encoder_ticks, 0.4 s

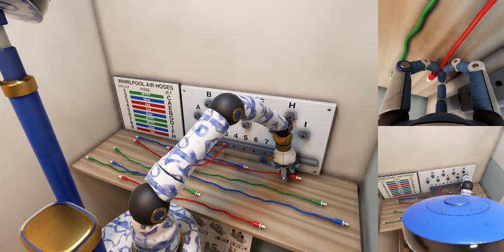R joints 25 50 0 77 -7 45 -28, 596 -271 914, 10 -14 -99, 99 14 8, 5, tips 0 -12 133, 9 6 132, -6 6 132. Torso joints 581. Base. Camera -285 -366 1655, 73 46 -50, 49 -87 -7
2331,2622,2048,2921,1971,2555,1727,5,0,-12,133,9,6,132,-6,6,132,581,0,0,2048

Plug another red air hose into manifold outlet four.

2339,2468,2140,3122,1928,2517,1530,0,0,-3,127,-2,-1,125,3,-2,124,581,0,0,2048
